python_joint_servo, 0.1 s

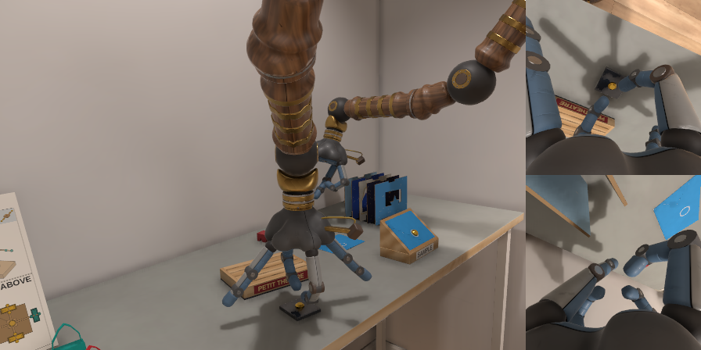R joints -8 29 24 60 11 -84 -98, 774 -199 102, 13 36 -92, 9 92 38, 15, tips 0 0 179, 34 0 132, 0 34 132, -34 0 132. L joints 57 65 -133 94 54 -54 25, 517 296 37, 0 0 -100, -82 57 0, 31, tips 0 26 163, 144 0 160, 0 -25 163, -146 0 158. Torso joints 645. Base. Camera 92 937 432, 61 -77 -19, -79 -61 -5
right.servo_j([-0.146, 0.509, 0.427, 1.040, 0.194, -1.465, -1.704])
right.gripper.move(0.015)
right.move_thumb(0.000, 0.000, 0.179)
right.move_index(0.034, 0.000, 0.132)
right.move_middle(0.000, 0.034, 0.132)
right.move_ring(-0.034, 0.000, 0.132)
left.servo_j([0.990, 1.126, -2.328, 1.638, 0.939, -0.939, 0.430])
left.gripper.move(0.031)
left.move_thumb(0.000, 0.026, 0.163)
left.move_index(0.144, 0.000, 0.160)
left.move_middle(0.000, -0.025, 0.163)
left.move_ring(-0.146, 0.000, 0.158)
torso.move(0.645)
base.move(0.000, 0.000, 0.000)

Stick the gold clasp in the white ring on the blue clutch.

right.servo_j([-0.147, 0.507, 0.427, 1.045, 0.194, -1.468, -1.703])
right.gripper.move(0.016)
right.move_thumb(0.000, -0.001, 0.179)
right.move_middle(0.000, 0.035, 0.132)
right.move_ring(-0.035, 0.000, 0.132)
left.servo_j([0.982, 1.115, -2.327, 1.615, 0.942, -0.932, 0.421])
left.gripper.move(0.032)
left.move_thumb(0.000, 0.025, 0.163)
left.move_index(0.146, 0.000, 0.157)
left.move_middle(0.000, -0.026, 0.163)
left.move_ring(-0.146, 0.000, 0.157)
